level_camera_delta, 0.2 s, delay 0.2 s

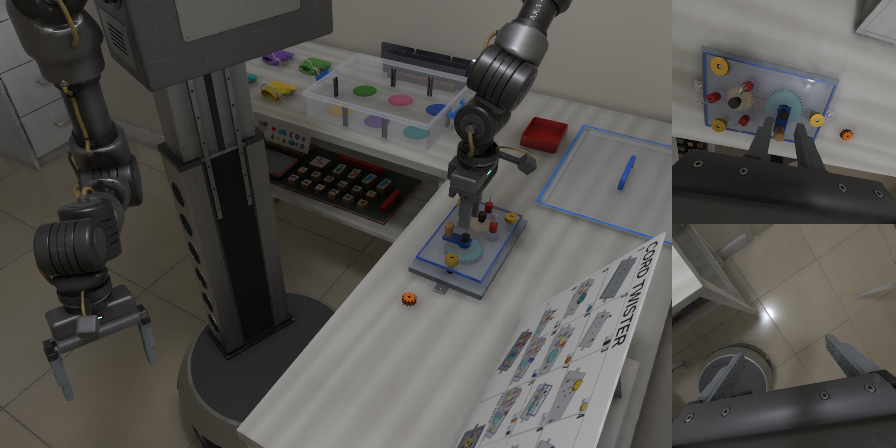R -363 694 504, 4 97 -26, -80 -13 -58, 110. L 220 682 824, 0 100 0, -55 0 -84, 30. Base. Camera 789, -3 64 77, 100 4 0

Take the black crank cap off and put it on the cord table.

R500500500500500500500 L499544500500500500500 B500500500
